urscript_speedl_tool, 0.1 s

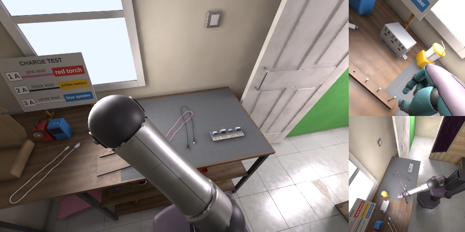R -272 707 474, 0 100 0, -46 0 89, 4, tips 15 33 124, 16 60 125, 7 44 74, -10 40 66, -21 40 60. Base. Camera 808, 0 74 68, 100 0 0

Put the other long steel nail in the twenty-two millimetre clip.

speedl(in_tool([0.010, 0.010, 0.049, 0.00, 0.00, 0.00]), a=5)
rq_move(245)
set_thumb([0.000, 0.000, 0.000])
set_index([0.000, 0.000, 0.000])
set_middle([0.000, 0.000, 0.000])
set_ring([0.000, 0.000, 0.000])
set_little([0.000, 0.000, 0.000])
set_base([0.000, 0.000, 0.00])
